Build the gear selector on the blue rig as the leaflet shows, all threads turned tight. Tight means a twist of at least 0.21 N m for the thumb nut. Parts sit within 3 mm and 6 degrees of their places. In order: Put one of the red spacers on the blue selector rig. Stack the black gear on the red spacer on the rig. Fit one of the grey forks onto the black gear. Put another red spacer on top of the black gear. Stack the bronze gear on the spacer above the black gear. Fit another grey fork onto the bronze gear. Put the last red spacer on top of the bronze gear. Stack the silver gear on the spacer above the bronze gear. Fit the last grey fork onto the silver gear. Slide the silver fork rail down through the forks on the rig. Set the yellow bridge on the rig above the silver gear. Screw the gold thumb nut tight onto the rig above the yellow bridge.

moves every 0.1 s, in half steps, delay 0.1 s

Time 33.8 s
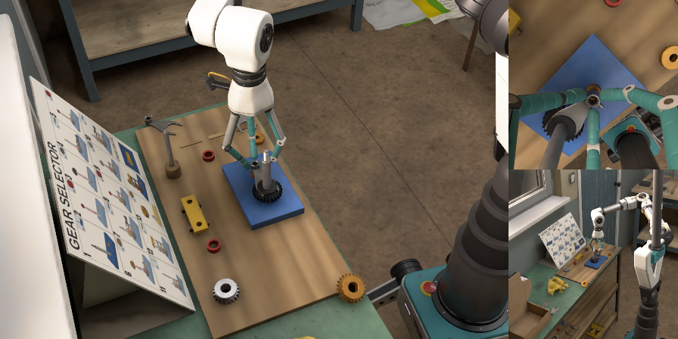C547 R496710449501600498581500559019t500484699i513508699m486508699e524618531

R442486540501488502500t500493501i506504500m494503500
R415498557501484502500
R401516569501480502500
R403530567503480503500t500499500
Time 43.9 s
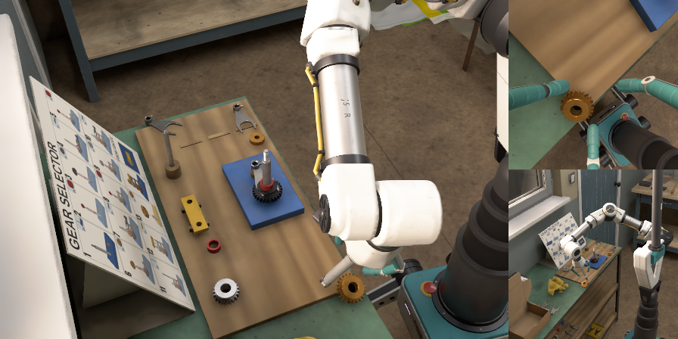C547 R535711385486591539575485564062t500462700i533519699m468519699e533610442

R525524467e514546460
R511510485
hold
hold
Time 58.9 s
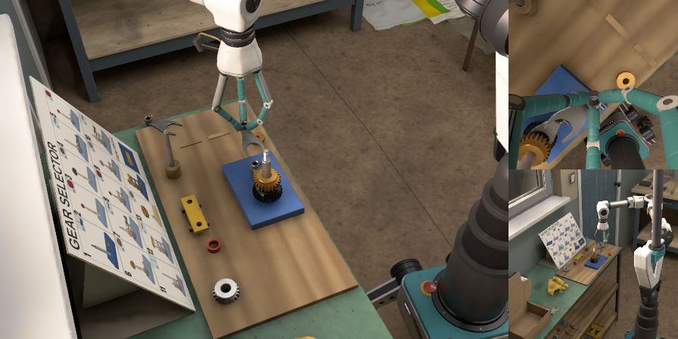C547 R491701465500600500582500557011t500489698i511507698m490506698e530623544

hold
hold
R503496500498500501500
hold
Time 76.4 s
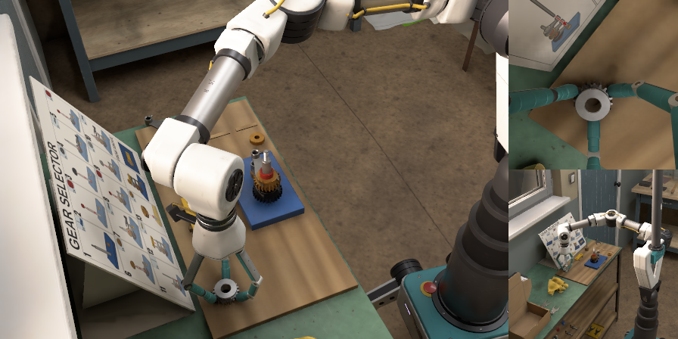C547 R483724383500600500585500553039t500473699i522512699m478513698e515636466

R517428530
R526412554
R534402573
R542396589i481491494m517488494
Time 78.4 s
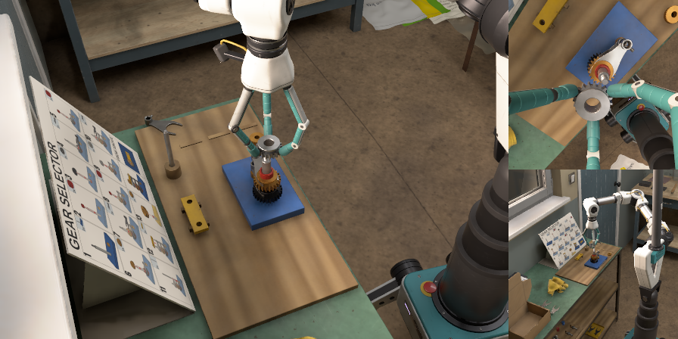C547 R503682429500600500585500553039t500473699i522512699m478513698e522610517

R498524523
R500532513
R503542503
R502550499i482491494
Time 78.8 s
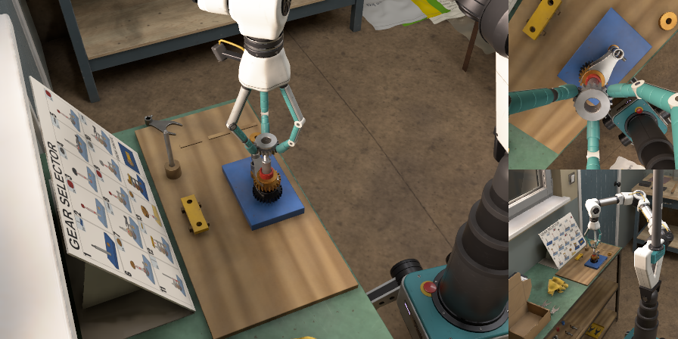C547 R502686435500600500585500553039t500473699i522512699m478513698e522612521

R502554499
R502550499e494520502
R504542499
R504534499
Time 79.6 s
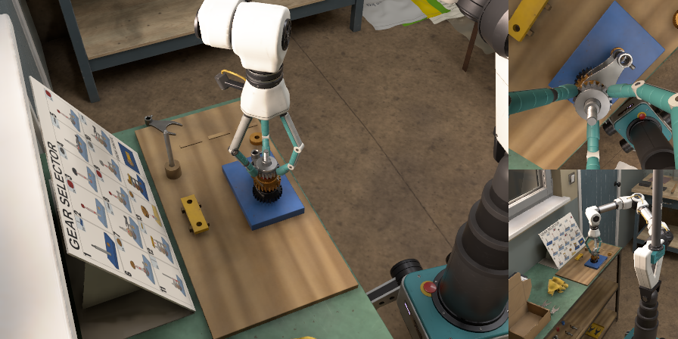C547 R502700435500600500585500553039t500473699i522513699m478513698e520618521

hold
Rt500510498i486493496m514492496
Rt500503499i495497499m505497499
Rt500499500i501500500m499500500
Rt500499500i501501500m499501500
Rt500499500i501501500m499501500
Rt500499500
R503494500t500498500i502501500m498501500
R503476500t500495500i505503500m495503500
R502452499i505503500
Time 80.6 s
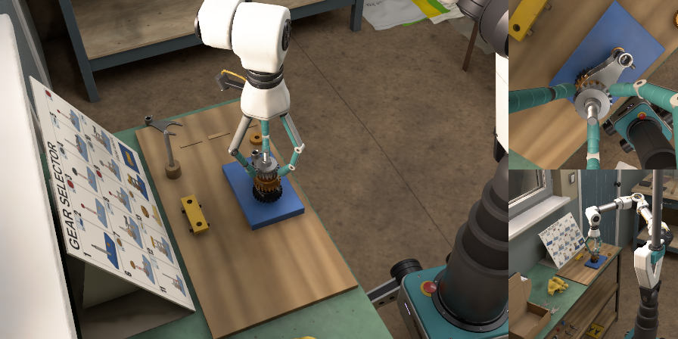C547 R502700435500600500585500553045t500470699i524514699m475514699e520618521

R502418499i504502500
R498396501500498500500t500502501i498499501m502499501
R487398513500494500500t500508501i492495501m508496501
R473420527500488500500t500511500i490494500m510494500e517476520
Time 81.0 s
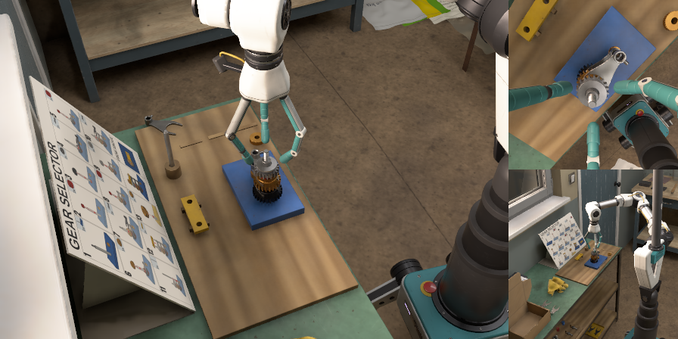C547 R502689435500600500585501553054t500466699i529517699m471517699e522614522

R450464549500478500500t500502499i498499499m502499499
R431502567502470499500t500506499i492496498m507495498
R414532581503464500500t500502500i498499500m502499500
R406546587503462500500i497498501m503498501
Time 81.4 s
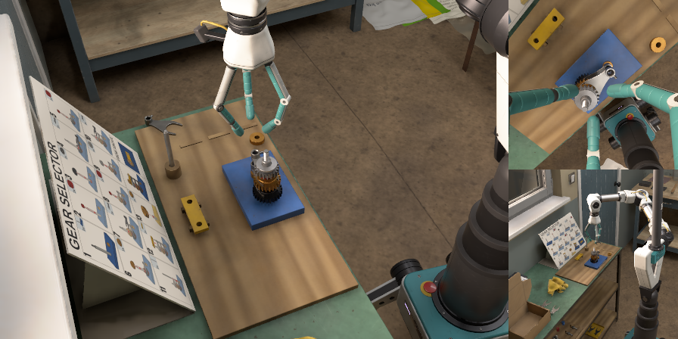C547 R494680442500600499578500562037t500474699i521512699m479512699e524612526

R404552592501462502500t500501500i499499500m501500500
R404554592500462500500t500507498i491494497m509495497e505540537
R403554590501462502500t500499500i499500500m501500500
R402554588501462502500t500503500i494497499m506497499
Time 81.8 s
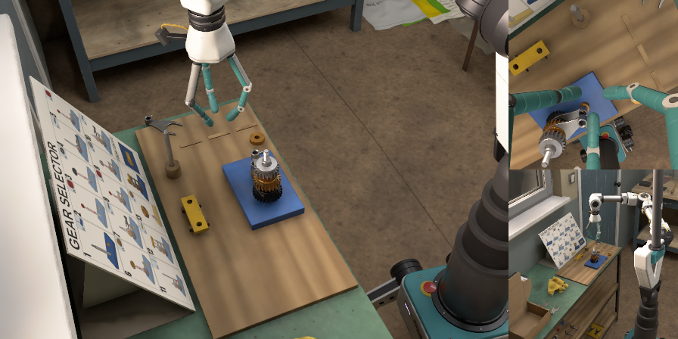C547 R477689458501600500562500578025t500480698i515509698m484509698e525620533

R402554586501462502500t500498502i505503502m496502502
R401554587501464502500
R401554587501464502500
R402554586501466502500
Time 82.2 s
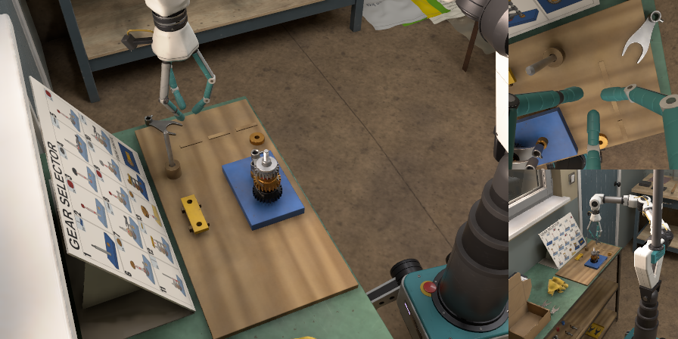C547 R459699474501600500543499590025t500480700i516509699m484509699e524626535

R405552583501468502500
R409550578501470502500
R426540561501476502500
R447528543501482502500
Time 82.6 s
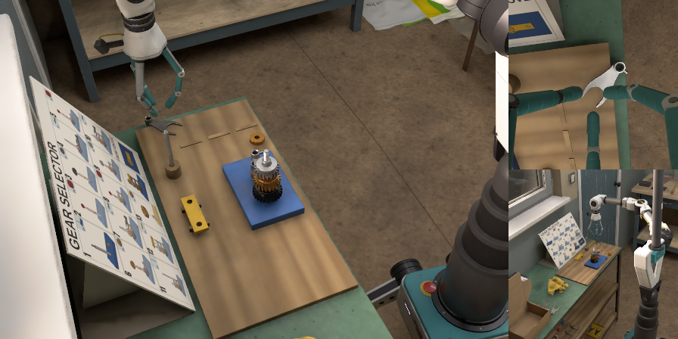C547 R442709489502600500524499597027t500479700i518510700m483510699e521633531

R472514523
hold
R501498502
hold
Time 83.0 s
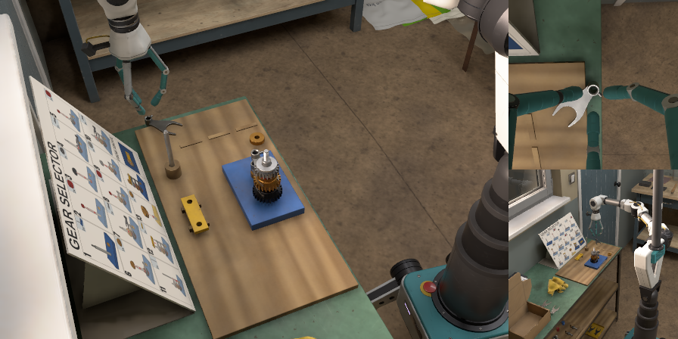C547 R435713495502600501517499599027t500479700i518510700m483510699e518636526

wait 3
R503496497
hold
hold
R506510498498498501500
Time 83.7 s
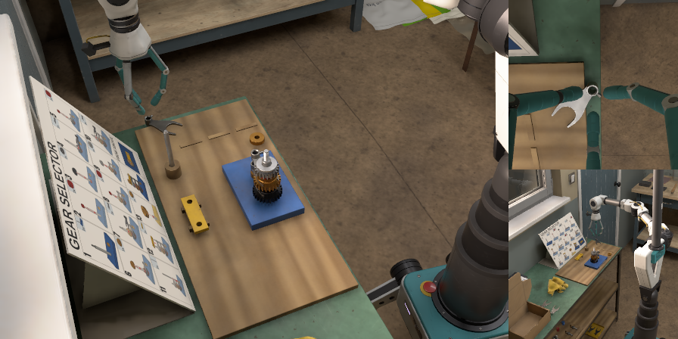C547 R435713496501600501517499599027t500479700i518510700m483510699e518636527

R506524498
R506538498
R503540497498500501500
R503536497
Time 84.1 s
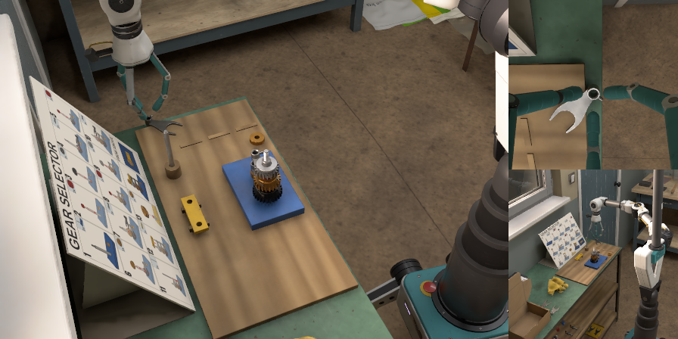C547 R435716495501600500516500599028t500479700i518510700m483510699e519638528

R504528499
R504516499
hold
hold
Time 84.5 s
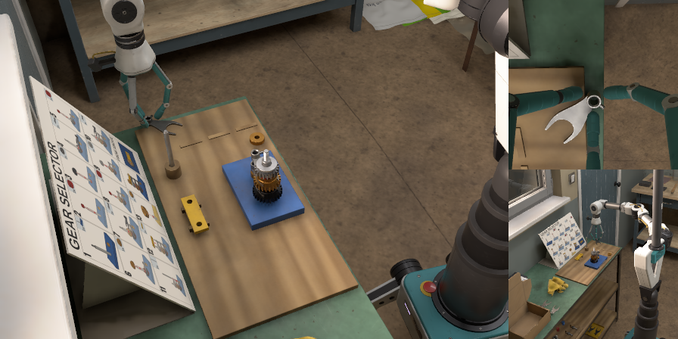C547 R435723495500600500516500599028t500479700i518510700m483510699e519641528

Rt500504500i497499500m502499500
Rt500506500i495497500m504498500
Rt500506500
Rt500505500i496497500m504498500
Rt500504499i496497499m504498499
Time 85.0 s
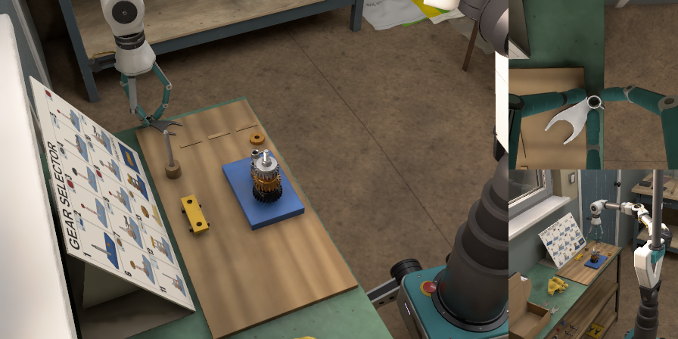C547 R435723495500600500516500599018t500485700i513508700m486508699e519641528

Rt500509497i488493496m511494496
Ri489494496m510494496
Ri491495496m508495497
Rt500506498i492496497m507496498
Rt500505498i493496497
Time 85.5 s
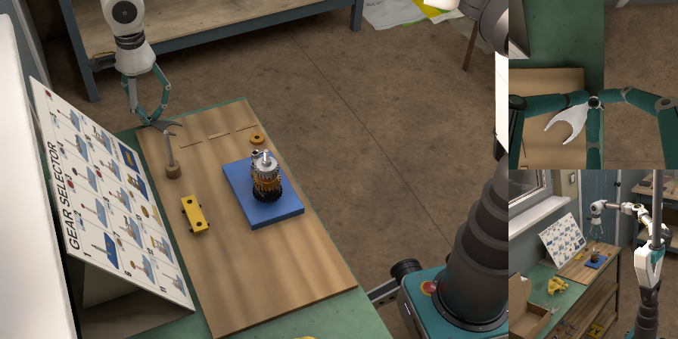C547 R435723495500600500516500599012t500488699i511506699m489507699e519641528

hold
hold
R504482499t500506498i492495497m508495497
R506468498t500507498i491494496m509494496
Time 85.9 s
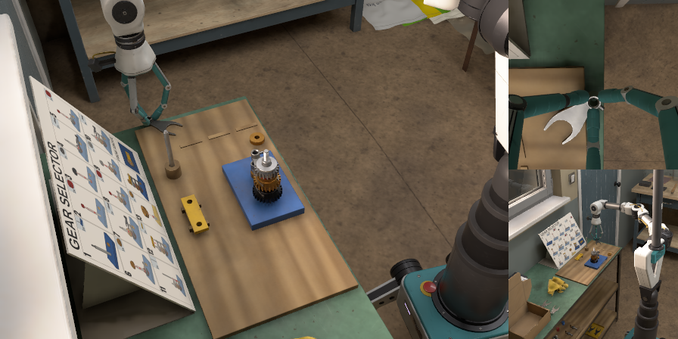C547 R435723495500600500516500599013t500488699i511507699m489507699e519641528

R518458490500506500500m510494496
R536454478500512500500
R562446462500520500500t500508497i490494496m511494496e517466533
R583434447500528500500t500510497i488493496m513494495e522458539
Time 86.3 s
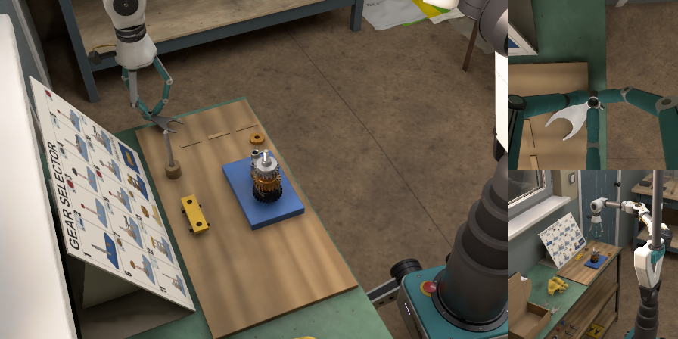C547 R437717494500600500519500598012t500488699i511506699m488506699e520638530

R601428437500536500500e528456544
R610430433500540500500i488492495m513493495e526460538
R615436432502544499500t500509497
R616442428500546497500t500508497i489493495m511493495
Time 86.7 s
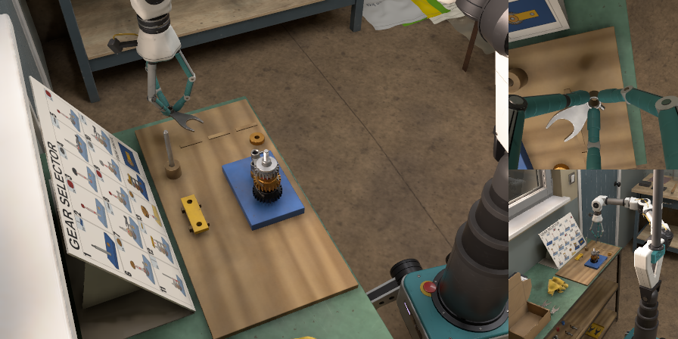C547 R453706484499600500537500593012t500489699i511506699m489507699e525630538

R620450425500550497500
R621458427499550498500t500507498i490494496m511493496
R619466428499550498500t500508497i489493496m512493495
R613472433499548498500t500510497i487492495m513492495
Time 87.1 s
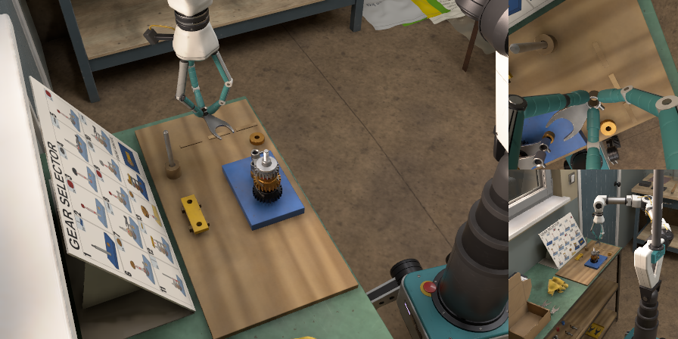C547 R473697471499600500562500578012t500488699i511506699m489507699e528624542

R591480443499540498500m513493495e502480493
R567488458502530499500
R539494475502518499500t500509497i488493496
R520496489
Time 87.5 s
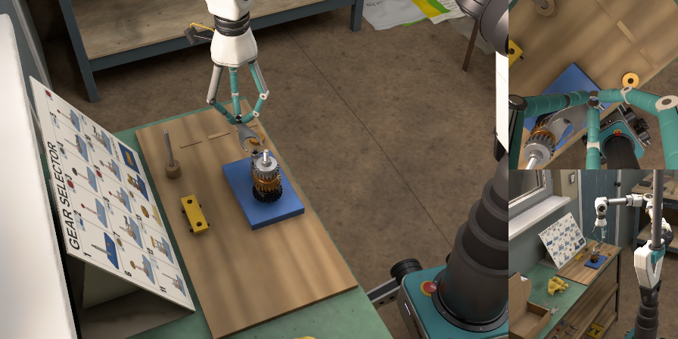C547 R489694461499600500580500560012t500488699i511506699m489507699e529620541

R507496496499502498500
hold
Rt500508498i489493496m512493496
R502498499
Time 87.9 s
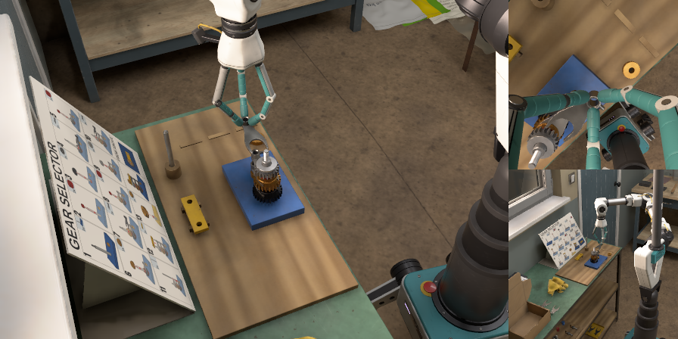C547 R492693460500600501582500557012t500488699i511506699m489507699e529620540

Rm511494496
Rt500507498i490495497m510494496
R500498500t500506498i492496497m508495496
Rt500505498i493496498m507496497
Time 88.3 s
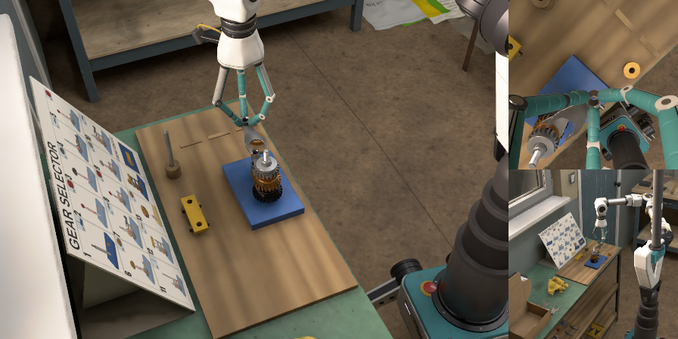C547 R492694460500600500582500558012t500488699i511506699m489507699e529620540

R502498499t500504498i494496498m506497497
hold
Rt500506498i492495497m508495497
Rt500509497i488493495m512493495
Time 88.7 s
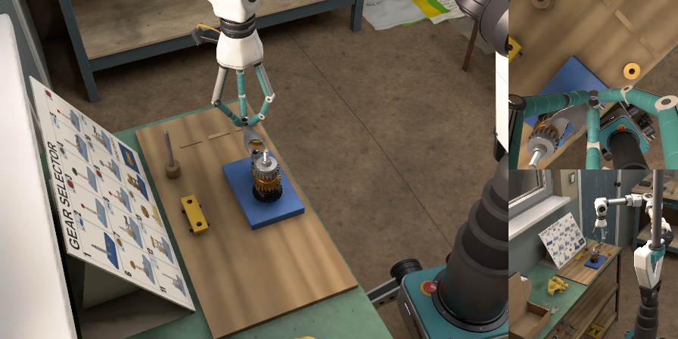C547 R491694460500600500582500558013t500488699i511506699m489507699e529620540

R505502493496500498500t500511496i485492494m515491494
R507508484489500493500
R509510477488500492500m516492494
R511510475491500492500t500511496i485491494m516491493
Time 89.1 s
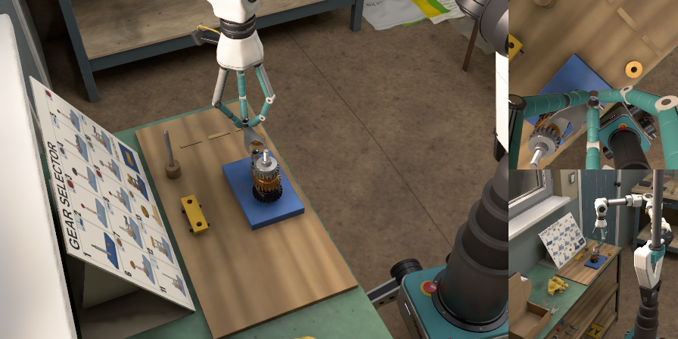C547 R492694459501600498582500558012t500488698i511506699m489506699e528621541

R509504480
R508500488
R505500493t500512496i484490493m517490493
R503502497501500502500
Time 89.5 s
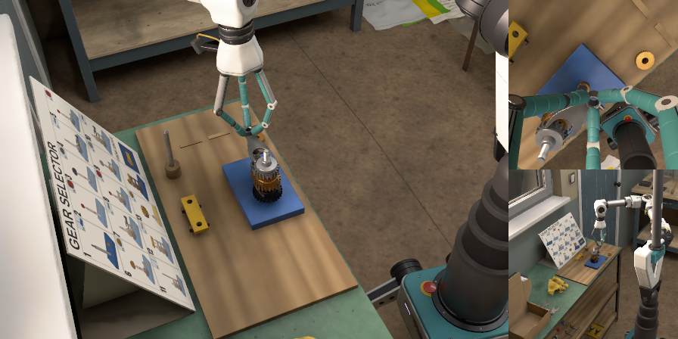C547 R493696455505600494582499558011t500488698i511506699m489506699e527623540

R503502497504500502500
hold
R505498496
R507498489
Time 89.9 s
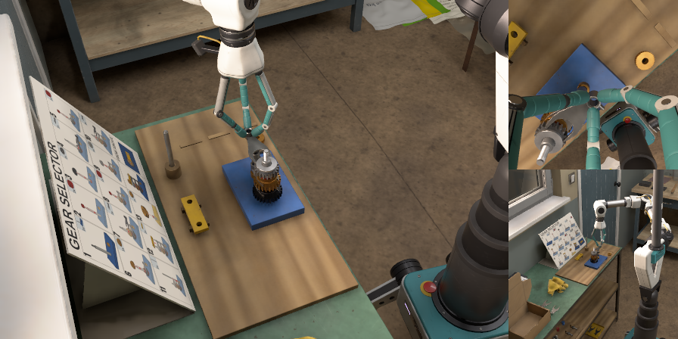C547 R493697455504600496582499558011t500488698i511506699m489506699e527623539

R507498489
hold
R503496495
hold
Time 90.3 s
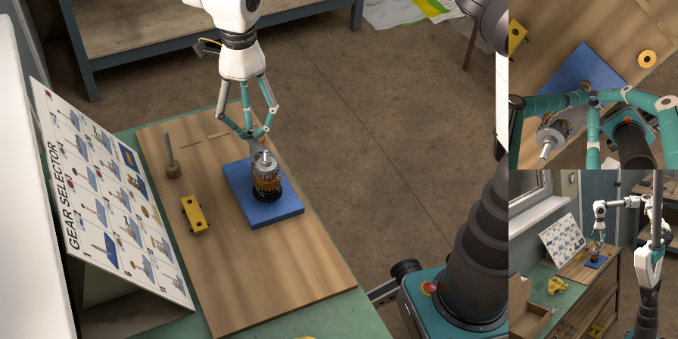C547 R494697454504600496582499558011t500488698i511506699m489506699e527622538

hold
hold
R508498488
R512498477499500498500
R516498469t500511497i484491494
